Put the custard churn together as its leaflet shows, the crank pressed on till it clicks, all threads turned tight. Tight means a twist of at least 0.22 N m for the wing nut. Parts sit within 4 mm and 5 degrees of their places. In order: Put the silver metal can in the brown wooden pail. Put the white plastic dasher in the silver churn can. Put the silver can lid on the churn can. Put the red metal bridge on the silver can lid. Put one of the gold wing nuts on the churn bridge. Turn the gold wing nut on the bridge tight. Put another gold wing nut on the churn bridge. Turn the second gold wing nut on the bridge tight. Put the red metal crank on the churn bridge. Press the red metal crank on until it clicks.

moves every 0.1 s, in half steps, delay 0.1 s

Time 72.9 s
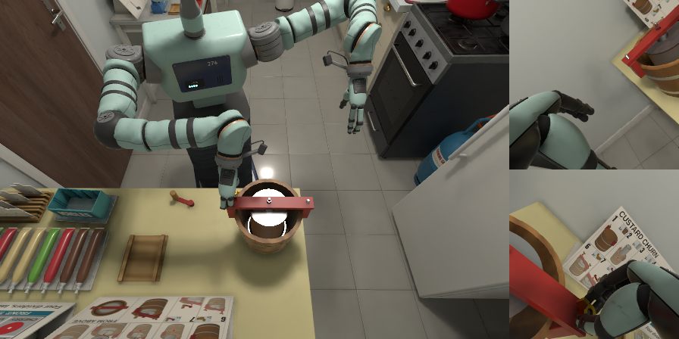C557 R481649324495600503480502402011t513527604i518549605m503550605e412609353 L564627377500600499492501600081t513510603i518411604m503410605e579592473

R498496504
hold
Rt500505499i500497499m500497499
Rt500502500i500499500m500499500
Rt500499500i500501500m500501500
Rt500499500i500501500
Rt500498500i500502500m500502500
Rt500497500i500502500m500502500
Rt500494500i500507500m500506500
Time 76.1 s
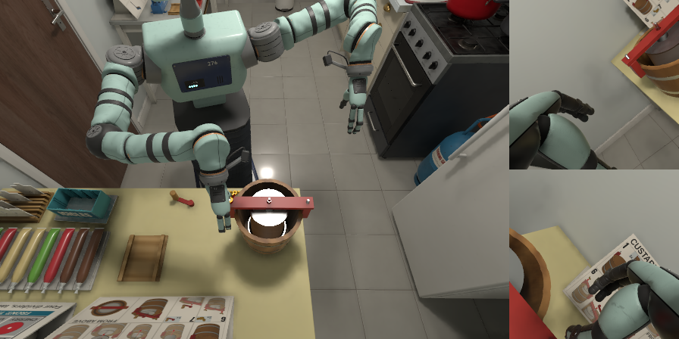C557 R478648312500600500510500401045t515512605i518569605m504570606e402617351 L564627377500600499492501600081t513510603i518411604m503410605e579592473

R494498528500486500500t496497500
R501498530501486498500t497496500
R510498528501486498500t498495500
R519498524500486500500t499494500
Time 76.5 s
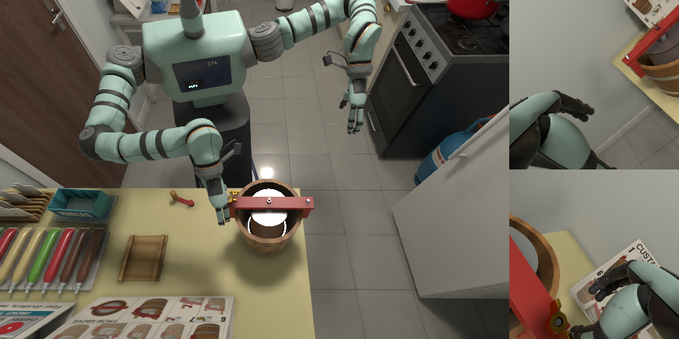C557 R477648317500600500521500402043t511514604i518569605m504570606e398619351 L564627377500600499492501600081t513510603i518411604m503410605e578592473

R524496518500488500500t500493500
R528496511500488500500t502494500
R529498505500486500500t504495500
R527498497500486500500t505496500
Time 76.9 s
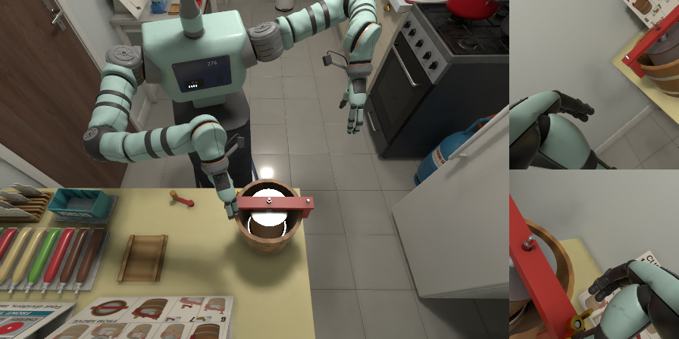C557 R482648320500600500531500405048t508509604i518569605m504570606e401619351 L564627377500600499492501600081t513510603i518411604m503410605e578592473

R523496487500486500500t506499500
R516496479500488500500t506502500
R508498477499488497500t506505501
R500498475499488497500t504506501
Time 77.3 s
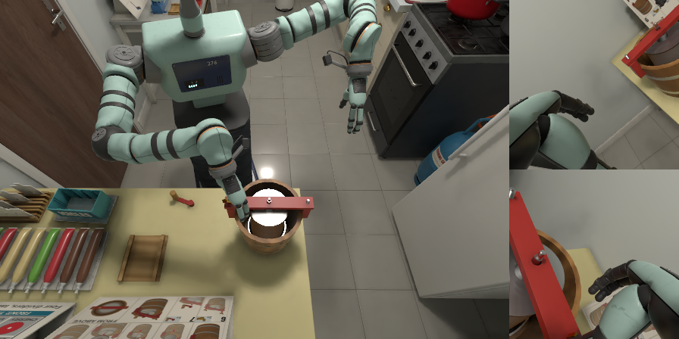C557 R487648318499600500541501409054t512503604i518569605m504570606e406620351 L564627378500600499492501600081t513510603i518411604m503410605e578592473

R490498476498486499500t502507500
R485496482498486499500t500508500
R479496488500486500500t498508500
R475498495500486500500t496506500
